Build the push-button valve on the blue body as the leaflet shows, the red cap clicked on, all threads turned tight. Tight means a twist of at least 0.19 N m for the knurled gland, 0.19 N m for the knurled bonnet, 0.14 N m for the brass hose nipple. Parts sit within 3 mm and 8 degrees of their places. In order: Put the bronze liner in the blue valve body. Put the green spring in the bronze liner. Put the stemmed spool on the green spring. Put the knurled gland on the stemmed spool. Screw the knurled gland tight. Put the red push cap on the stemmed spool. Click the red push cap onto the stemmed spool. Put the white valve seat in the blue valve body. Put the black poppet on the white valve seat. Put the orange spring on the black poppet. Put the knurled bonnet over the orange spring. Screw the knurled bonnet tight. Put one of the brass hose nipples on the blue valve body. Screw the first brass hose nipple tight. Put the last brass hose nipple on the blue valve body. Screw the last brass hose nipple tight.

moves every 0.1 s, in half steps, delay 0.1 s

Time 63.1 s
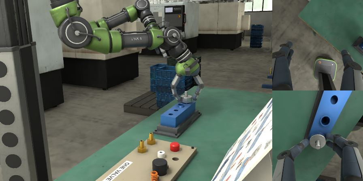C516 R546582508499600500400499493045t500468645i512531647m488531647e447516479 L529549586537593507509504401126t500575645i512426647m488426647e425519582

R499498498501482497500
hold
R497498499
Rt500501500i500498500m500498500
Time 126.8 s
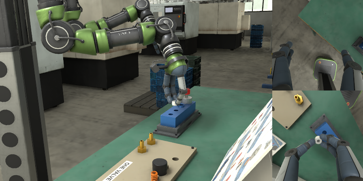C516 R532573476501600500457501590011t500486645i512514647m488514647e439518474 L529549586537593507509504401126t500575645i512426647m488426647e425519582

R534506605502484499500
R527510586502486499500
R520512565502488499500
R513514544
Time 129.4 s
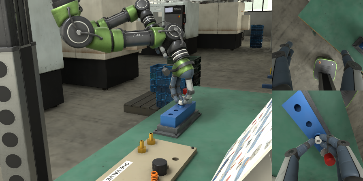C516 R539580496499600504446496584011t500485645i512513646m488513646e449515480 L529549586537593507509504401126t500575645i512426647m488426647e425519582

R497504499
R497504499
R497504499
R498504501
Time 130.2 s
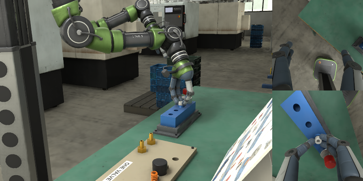C516 R539582496499600503446497584011t500485645i512513646m488513646e449515480 L529549586537593507509504401126t500575645i512426647m488426647e425519582

hold
Rt500503499i500498499m500498499
Rt500499500i500499500m500499500
Rt500498500i500502500m500502500
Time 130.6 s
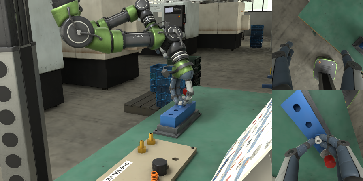C516 R539582496499600503446497584011t500485645i512513646m488513646e449515480 L529549586537593507509504401126t500575645i512426647m488426647e425519582

Rt500497500i500503500m500503500
Rt500497500i500504500m500504500
Rt500497500i500504500m500504500
hold
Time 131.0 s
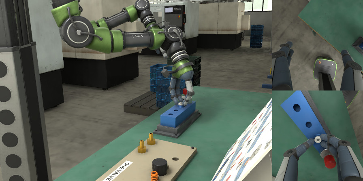C516 R539582496499600503446497584017t500482646i512516647m488516647e449515480 L529549586537593507509504401126t500575645i512426647m488426647e425519582

Rm500502500
R498492501i500501500
R498482501499500498500
R498470501497500499500
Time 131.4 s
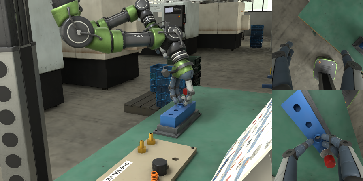C516 R539581496499600503446497584022t500480646i512519647m488519647e449515480 L529549586537593507509504401126t500575645i512426647m488426647e425519582

R497462499495500498500
R497466499
R497478499
hold
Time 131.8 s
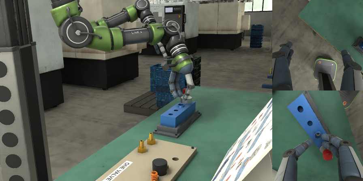C516 R539575496500600500446500584022t500480646i512519647m488519647e448515480 L529549586537593507509504401126t500575645i512426647m488426647e425519582

hold
hold
R491500480497500499500t500499500i500501500m500501500
R481502458495500498500
R468506424494500494500
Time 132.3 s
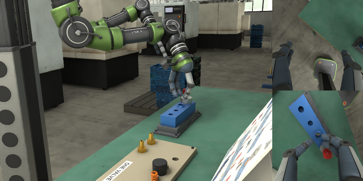C516 R539575494500600499446501584023t500479646i512519647m488519647e447516479 L529549586537593507509504401126t500575645i512426647m488426647e425519582

R460508402491500492500
R453510383490500491500
R452510377488498489500
R451510375488498489500
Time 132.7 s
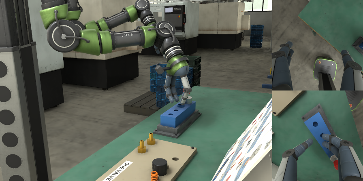C516 R533576480504600495446506584024t500479646i512520647m488520647e438518475 L529549586537593507509504401126t500575645i512426647m488426647e425519582

R451510375488498489500
R451510375488500489500
R451510375488500489500
R449510376488500489500
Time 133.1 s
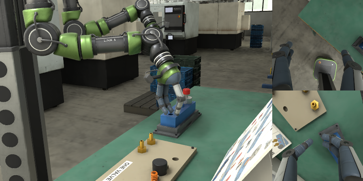C516 R524579455511599488446516583024t500479646i512520647m488520647e421519471 L529549586537593507509504401126t500575645i512426647m488426647e425519582

R449510376488498489500
R449510376488498489500
R451510375488498489500
R452510377488500489500
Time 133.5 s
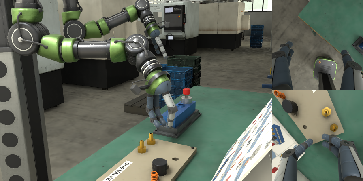C516 R516580435516597483447524581024t500479646i512520647m488520647e413519472 L529549586537593507509504401126t500575645i512426647m488426647e425519582

R452510377488500489500
R451510375486500490500
R451512375487500492500
R452512379487500492500
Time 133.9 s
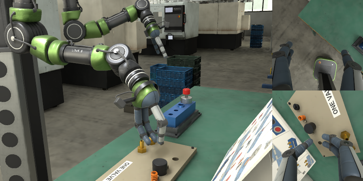C516 R507582411523594475448533579024t500479646i512520647m488520647e411518478 L529549586537593507509504401126t500575645i512426647m488426647e426519582

R456510384489500491500
R462508407491500492500
R472504429492500494500
R483500462
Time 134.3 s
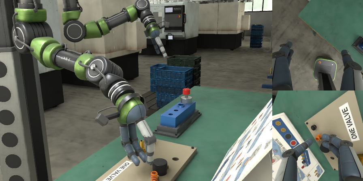C516 R500584392527591470450540577024t500479646i512520647m488520647e415518479 L529549586537593507509504401126t500575645i512426647m488426647e426519582

R492498482
hold
hold
hold
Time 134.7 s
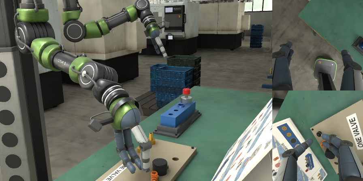C516 R499584388528591468450542576024t500479646i512520647m488520647e416519479 L529549586537593507509504401126t500575645i512426647m488426647e426519582

R499502498505500502500
R502506495511500507500
R509510489518500515500
R514512485524500521500
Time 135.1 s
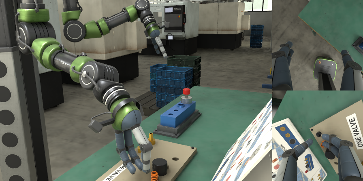C516 R499585388526592472449538577024t500479646i512520647m488520647e417519478 L529549586537593507509504401126t500575645i512426647m488426647e426519582

R518514483527498524500
R516514484530498526500
R513516487528498526500
R508518491525500523500
